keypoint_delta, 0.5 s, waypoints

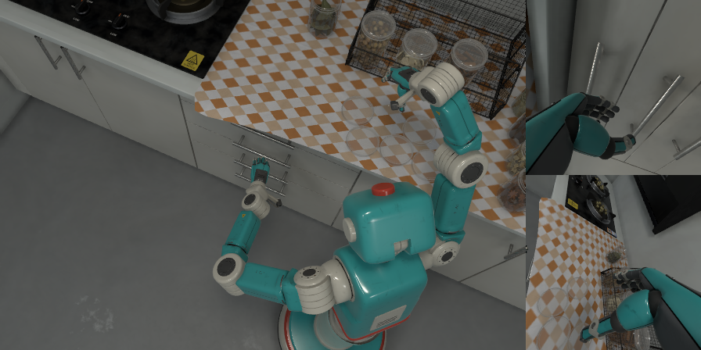R 295 866 545, 0 100 0, -35 0 94, 63, tips 10 -8 81, 14 69 82, 3 70 83, -8 70 80, -19 69 68. L 27 1309 560, -10 83 55, -27 51 -81, 32, tips 10 -10 82, 14 -52 83, 3 -52 83, -8 -53 80, -19 -54 72. Camera 1417, 2 92 38, 100 -2 0

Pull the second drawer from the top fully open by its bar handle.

R500500500 L507520503490497503496505495t500500500i500499500m500500500r500499500l500499500
